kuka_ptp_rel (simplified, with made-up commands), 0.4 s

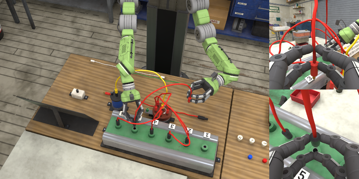R joints -15 37 27 31 29 -59 87, 792 44 988, 62 35 -70, 49 -87 0, 12, tips 18 -12 147, 18 16 146, -18 4 145, -18 -6 145. L joints 34 -1 43 53 115 -89 31, 641 284 1075, 76 -65 0, -65 -76 0, 2, tips 19 9 145, 18 -9 145, -18 -11 146, -18 13 146. Torso joints 770. Base. Camera 1538 307 2252, -58 -20 -79, -30 95 -2

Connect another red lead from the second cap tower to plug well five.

R: PTP_REL {A1 0.18, A2 -0.82, A3 0.23, A4 0.48, A5 0.54, A6 0.23, A7 -0.34}
R: GRIP(0.0)
L: PTP_REL {A1 -0.12, A2 -0.16, A3 0.10, A4 0.16, A5 -0.10, A6 0.15, A7 0.06}
L: GRIP(0.0)
